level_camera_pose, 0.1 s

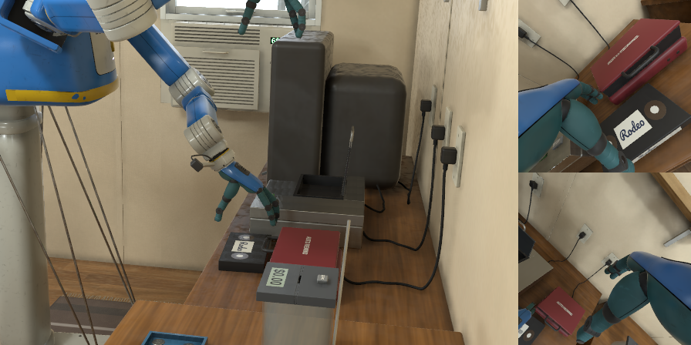R 27 99 1479, 0 100 0, 100 0 -7, 96, tips 15 -12 123, 21 106 124, 4 106 125. L -12 541 1559, 0 100 0, -99 0 10, 96, tips 15 18 120, 21 -111 121, 4 -112 122. Base. Camera 630, 1 26 96, 100 -3 0
R507525620500600500600500493096t500500500i500500500m500500500 L497635640500600500401500510096t500500500i500500500m500500500 B500500500

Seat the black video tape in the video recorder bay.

L497636640
